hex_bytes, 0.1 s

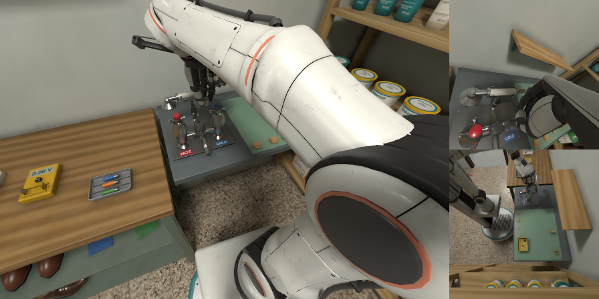R -69 351 545, 1 100 1, 33 -2 95, 16, tips 22 48 176, 33 86 178, 8 85 178, -14 61 79, -31 59 72. Base. Head -17 49. Camera 1416, 0 75 66, 100 0 0

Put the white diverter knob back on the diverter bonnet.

8467AA85D800800800FD4800800800800800800800800800800800800800800800800800800800800
